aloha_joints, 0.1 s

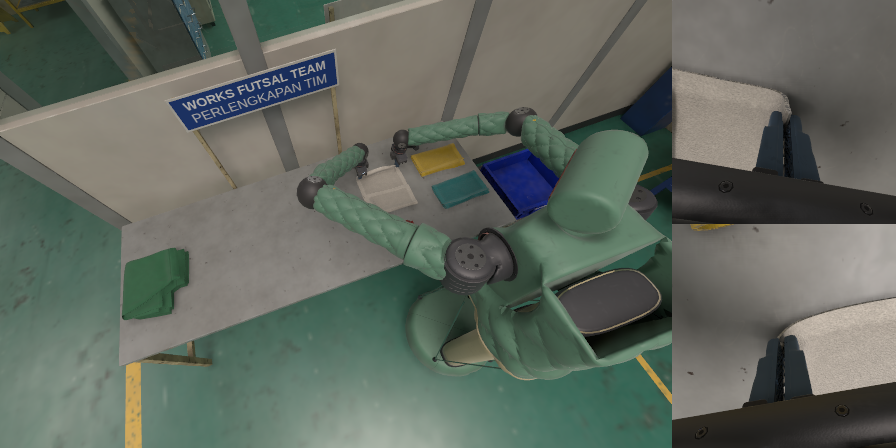R joints 74 17 -99 78 74 -72 -23, 846 49 843, 6 0 -100, -100 4 -6, 4. L joints 86 40 -117 86 85 -58 -43, 851 271 844, 5 0 -100, 100 -4 5, 4. Torso joints 810. Base. Camera -75 601 2160, 46 -7 -88, -33 -94 -9
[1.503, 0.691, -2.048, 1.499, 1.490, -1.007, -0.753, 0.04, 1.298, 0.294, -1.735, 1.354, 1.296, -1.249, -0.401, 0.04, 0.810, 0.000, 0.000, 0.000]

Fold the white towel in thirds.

[1.558, 0.738, -2.080, 1.615, 1.403, -0.975, -0.651, 0.00, 1.328, 0.332, -1.745, 1.473, 1.232, -1.249, -0.297, 0.00, 0.805, 0.000, 0.000, 0.000]
